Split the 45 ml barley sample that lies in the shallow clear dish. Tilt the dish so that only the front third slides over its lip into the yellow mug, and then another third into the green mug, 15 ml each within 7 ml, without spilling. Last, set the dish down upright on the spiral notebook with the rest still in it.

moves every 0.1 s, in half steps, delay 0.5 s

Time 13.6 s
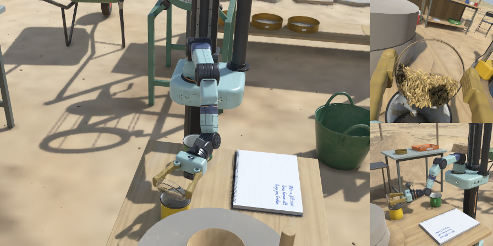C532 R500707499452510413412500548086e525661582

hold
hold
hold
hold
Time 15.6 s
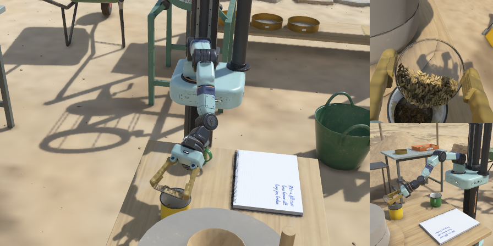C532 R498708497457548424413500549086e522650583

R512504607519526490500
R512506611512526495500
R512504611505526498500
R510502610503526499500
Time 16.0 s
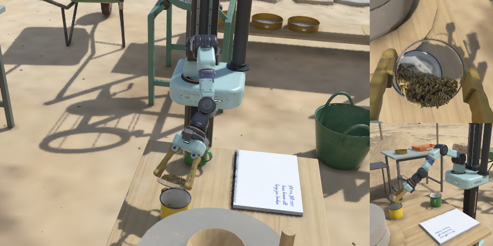C532 R500708510459568439417502556086e522640587

R508502610501526503500
R509502608498526508500
R509502601493526517500
R508500593490524522500
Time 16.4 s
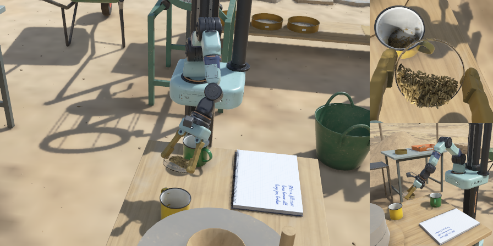C532 R503708531455576453428501570086e524629594

R506500585489520524500
R504498575487518523500
R501498556489514519500
R500498537493510512500
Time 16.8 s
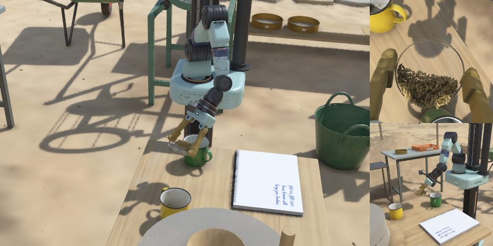C532 R506708553446574460441501581086e529622602

R499498518
hold
R498500499499500502500
hold
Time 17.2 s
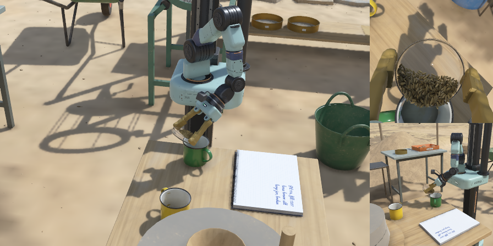C532 R508708570430561463453500588086e539623604

R500500500
hold
R502500501498500504500
R504500500495500509500
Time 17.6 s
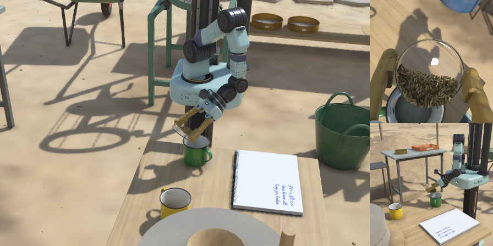C532 R508708573427558464456500590086e543625605

R507502499494500515500
R509504500491500520500
R509506500490500522500
R511502501487500523500
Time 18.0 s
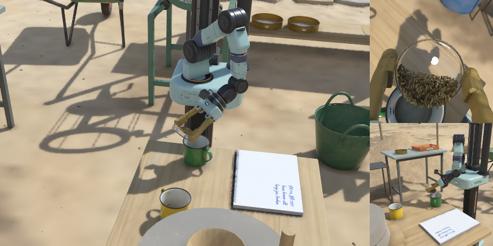C532 R508708573427557463456500590086e543625605

R508498502487500523500
R505494503489500524500
R504494502490500522500
R504494502489500519500
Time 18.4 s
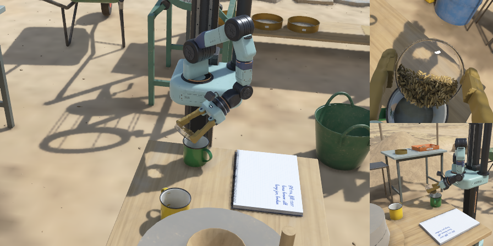C532 R509709573420546461456500590086e549630604

R504494502490500518500
R504494502494500515500
R504496502495500513500
R504496502493500512500
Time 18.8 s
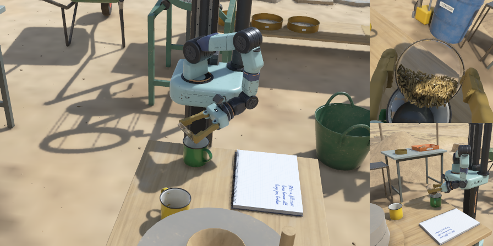C532 R511708573414528458456500590086e556640603

R504496502493500512500
R504496502493500512500
R504498502493500512500
R504498502493500512500
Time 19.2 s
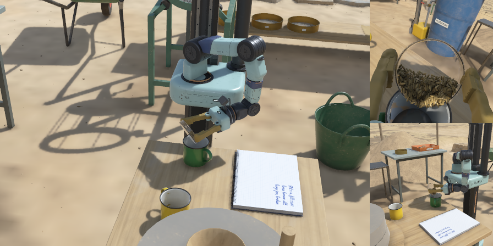C532 R512707574411515456456500590086e560647603

R502496501496500511500
R502496501496500511500
R504498502495500509500
R504498502495500509500
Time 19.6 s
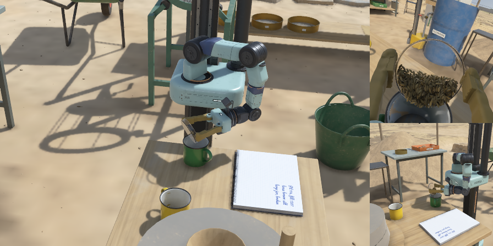C532 R513707574410505456456500590086e562652603

R502498501496500507500
R502498501497500505500
hold
R500500500
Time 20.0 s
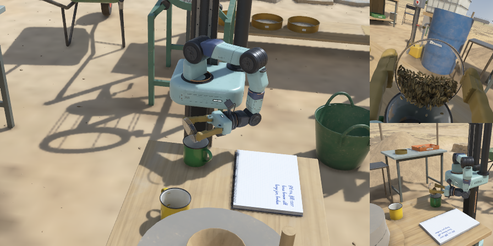C532 R513706575410496456456500590086e563657603

hold
hold
hold
hold
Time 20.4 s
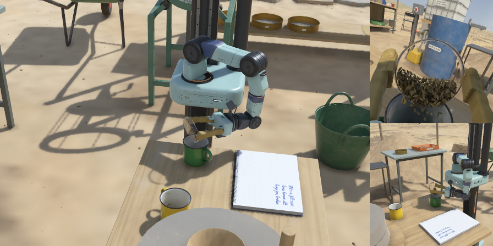C532 R514706575411491456456500590086e563660603

hold
hold
hold
hold
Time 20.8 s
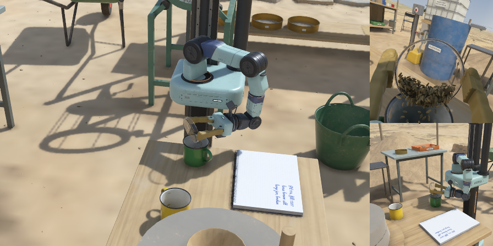C532 R514706575411491456456500590086e563661603

hold
hold
hold
hold
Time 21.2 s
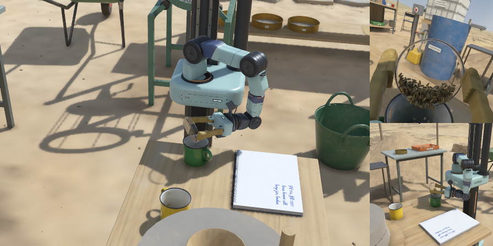C532 R514706575411491456456500590086e563661603

hold
hold
hold
hold
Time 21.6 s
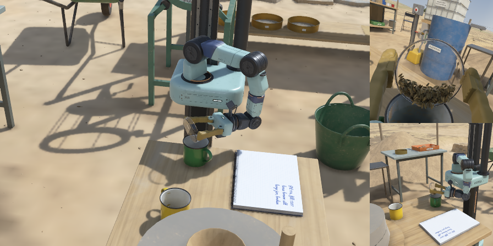C532 R514706575411491456456500590086e563661603

hold
R498500499502500496500
R496500498504500493500
R494500499508500486500
